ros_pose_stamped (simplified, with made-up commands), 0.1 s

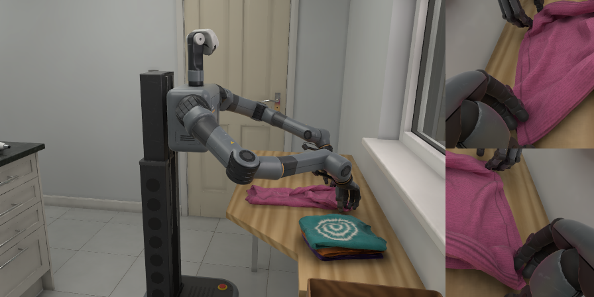R 646 -134 28, 2 3 -100, 57 82 4, 29, tips 17 24 124, 26 70 124, 6 70 124, -15 70 121. L 629 139 25, 1 -2 -100, -54 84 -3, 29, tips 17 -24 123, 26 -69 124, 6 -70 125, -15 -70 121. Base. Camera 377 -1522 614, -14 96 -26, 99 14 0
right_pose: {position: {x: 0.6460, y: -0.1345, z: 0.0283}, orientation: {x: 0.297, y: 0.955, z: 0.016, w: 0.008}}
right_gripper: {position: 0.0291}
right_thumb: {thumb_x: 0.0166, thumb_y: 0.0241, thumb_z: 0.1236}
right_index: {index_x: 0.0256, index_y: 0.0696, index_z: 0.1244}
right_middle: {middle_x: 0.0056, middle_y: 0.0699, middle_z: 0.1245}
right_ring: {ring_x: -0.0146, ring_y: 0.0697, ring_z: 0.1206}
left_pose: {position: {x: 0.6285, y: 0.1390, z: 0.0248}, orientation: {x: -0.279, y: 0.960, z: -0.013, w: 0.004}}
left_gripper: {position: 0.0288}
left_thumb: {thumb_x: 0.0167, thumb_y: -0.0242, thumb_z: 0.1232}
left_index: {index_x: 0.0256, index_y: -0.0695, index_z: 0.1244}
left_middle: {middle_x: 0.0056, middle_y: -0.0697, middle_z: 0.1246}
left_ring: {ring_x: -0.0146, ring_y: -0.0699, ring_z: 0.1210}
base: {forward: 0.0000, left: 0.0000, turn_left: 0.000}

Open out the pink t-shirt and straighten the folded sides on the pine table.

right_pose: {position: {x: 0.6461, y: -0.1345, z: 0.0266}, orientation: {x: 0.297, y: 0.955, z: 0.016, w: 0.008}}
right_gripper: {position: 0.0290}
right_thumb: {thumb_x: 0.0168, thumb_y: 0.0243, thumb_z: 0.1235}
right_index: {index_x: 0.0253, index_y: 0.0690, index_z: 0.1243}
right_middle: {middle_x: 0.0056, middle_y: 0.0691, middle_z: 0.1244}
right_ring: {ring_x: -0.0143, ring_y: 0.0691, ring_z: 0.1206}
left_pose: {position: {x: 0.6287, y: 0.1381, z: 0.0231}, orientation: {x: -0.279, y: 0.960, z: -0.013, w: 0.004}}
left_gripper: {position: 0.0290}
left_thumb: {thumb_x: 0.0168, thumb_y: -0.0248, thumb_z: 0.1231}
left_index: {index_x: 0.0253, index_y: -0.0694, index_z: 0.1244}
left_middle: {middle_x: 0.0056, middle_y: -0.0697, middle_z: 0.1245}
left_ring: {ring_x: -0.0144, ring_y: -0.0698, ring_z: 0.1210}
